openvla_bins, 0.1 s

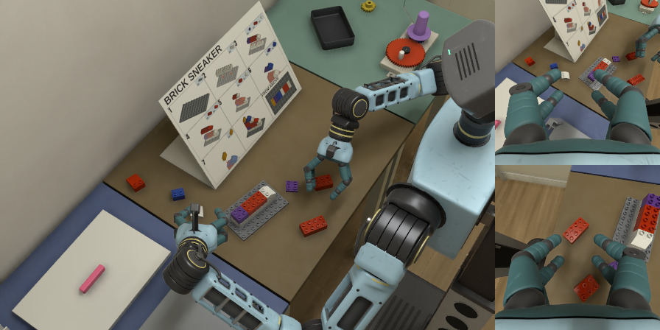R 188 59 1596, -26 93 26, -92 -32 24, 44, tips 19 -30 131, 19 31 131, -19 31 131, -19 -30 131. L -96 119 1414, 9 -36 93, 100 6 -7, 44, tips 19 30 131, 19 -30 131, -19 -31 131, -19 30 131. Base. Camera 1446, -2 -56 -83

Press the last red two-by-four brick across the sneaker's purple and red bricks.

127 131 127 124 134 141 101 128 128 128 128 128 128 128 128 128 128 128 128 128 128 128 128 128 128 102 128 128 128 128 128 128 128 128 128 128 128 128 128 128 128
